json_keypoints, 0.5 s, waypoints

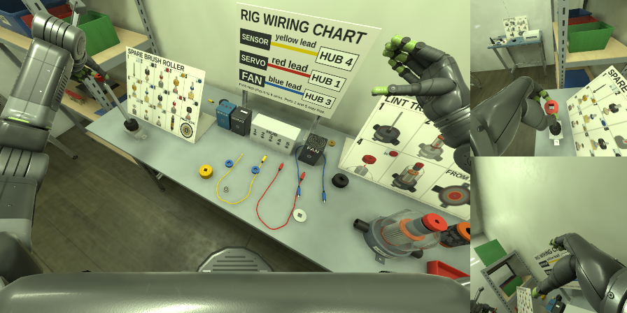R 411 -298 438, 46 89 0, 82 -42 39, 96, tips 15 -12 123, 21 106 124, 4 106 125, -13 107 122, -28 104 102. L 637 461 289, 47 -11 -87, -23 -97 0, 17, tips 15 -24 124, 15 -67 126, 7 -45 63, -10 -44 56, -22 -42 51. Base. Head 0 54. Camera 65 0 620, 58 0 -81, 0 -100 0
{"right": {"points": [356.1, -404.2, 438.0, 363.6, -273.1, 415.0, 458.6, -321.9, 460.5], "thumb": [15.0, -12.0, 123.1], "index": [21.1, 105.6, 124.2], "middle": [4.0, 106.2, 125.3], "ring": [-12.5, 106.7, 121.6], "little": [-28.1, 104.4, 102.2]}, "left": {"points": [580.2, 474.2, 393.3, 632.7, 442.8, 288.5, 641.3, 478.6, 288.5], "thumb": [15.4, -23.9, 124.2], "index": [15.1, -66.7, 125.6], "middle": [6.5, -44.9, 62.9], "ring": [-9.9, -43.5, 55.6], "little": [-22.0, -42.2, 50.7]}, "base": [0.0, 0.0, 0.000], "head": [0.001, 0.949]}

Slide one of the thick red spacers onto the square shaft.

{"right": {"points": [356.2, -404.1, 438.1, 363.7, -273.0, 415.0, 458.7, -321.8, 460.5]}, "left": {"points": [579.7, 474.4, 257.3, 634.1, 450.5, 152.5, 639.1, 471.5, 152.5], "thumb": [16.2, -35.8, 121.4], "index": [17.3, -54.5, 122.5], "middle": [6.5, -44.9, 62.8], "ring": [-10.0, -43.7, 55.5], "little": [-21.6, -42.2, 50.6]}, "head": [-0.002, 0.947]}
